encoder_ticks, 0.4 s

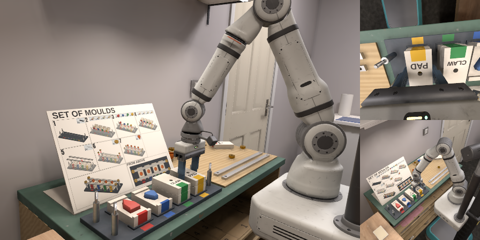R joints -28 21 132 -1 26 -153, 398 176 938, 2 0 -100, -2 100 0, 58. Torso joints 545. Base. Camera -123 848 1286, 64 -75 -18, -75 -66 6
1733,2288,3553,2040,2342,308,58,545,0,0,2048

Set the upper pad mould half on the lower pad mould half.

1734,2272,3547,2047,2372,301,52,545,0,0,2048
